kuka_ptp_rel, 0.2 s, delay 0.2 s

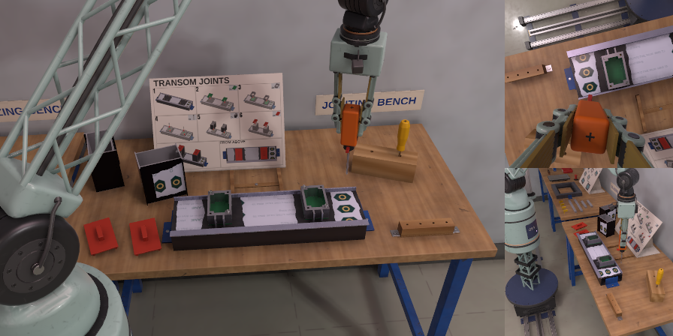R joints 6 42 94 0 43 -28, 856 -88 288, 2 0 -100, -37 93 -1, 41. Torso joints 229. Base. Camera -130 -600 993, 60 52 -61, 64 -77 -3

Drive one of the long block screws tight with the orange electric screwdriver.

PTP_REL {A1 0.75, A2 -2.51, A3 5.75, A4 -0.02, A5 -3.23, A6 -0.73}
GRIP(31.7)
